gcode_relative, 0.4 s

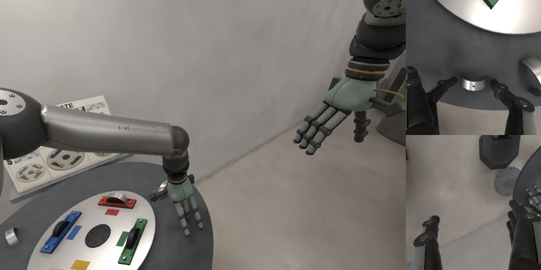R 433 -383 341, -1 0 -100, 0 100 0, 126, tips 0 -75 145, 23 74 147, 0 74 147, -23 74 147. L 539 -10 25, 0 0 -100, 94 34 0, 60, tips 0 40 145, 23 -101 131, 0 -38 147, -23 -103 129. Base. Camera 143 -18 583, 82 -15 -55, -18 -98 0

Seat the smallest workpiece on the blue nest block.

T1 G91 G1 X0.0 Y-0.1 Z-0.3
T2 G91 G1 X-0.5 Y0.0 Z-6.7 A0.0 B0.0 C0.0 S55.2
T2 M100 (thumb) 0.0 -3.1 0.0
T2 M100 (middle) 0.0 3.2 0.1
